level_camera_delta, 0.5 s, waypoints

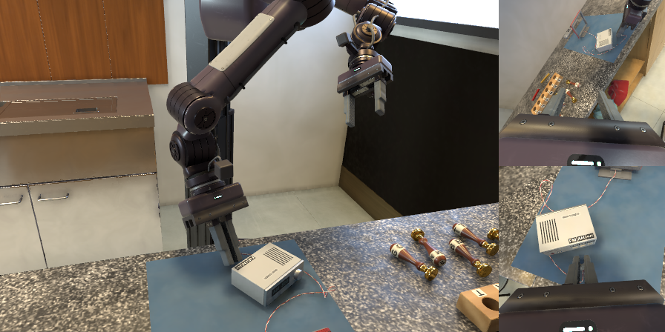R -18 430 548, 36 81 -46, -78 0 -62, 7. L 248 233 777, -11 61 -78, -65 56 52, 60. Camera 450, 1 42 91, 100 -3 0

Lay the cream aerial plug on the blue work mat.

R500500500500500499515 L500500499501501500500
